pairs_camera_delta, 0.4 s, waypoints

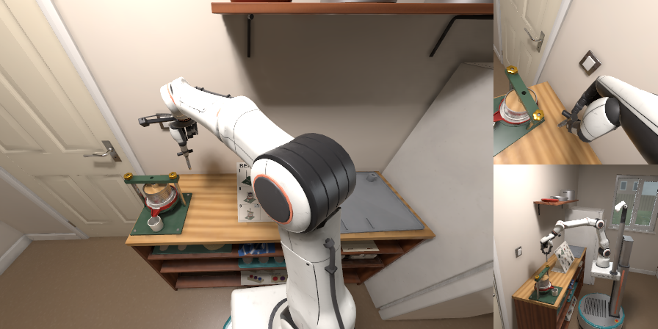R -263 -60 723, 0 76 65, -47 -57 67, 6, tips 22 47 176, 22 85 177, 9 64 89, -14 61 79, -31 59 72. Base. Camera 774, 0 -76 -65

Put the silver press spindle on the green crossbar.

position x=-118 y=+16 z=-33 rotation rx=-0.1 ry=-3.0 rz=-2.4 grip=-6 thumb thumb_x=+1 thumb_y=+14 thumb_z=-4 index index_x=+2 index_y=-13 index_z=-4 middle middle_x=+0 middle_y=+0 middle_z=+0 ring ring_x=+0 ring_y=+0 ring_z=-1 little little_x=+1 little_y=+0 little_z=+0 | base forward=+0 left=+0 turn_left=+0.0
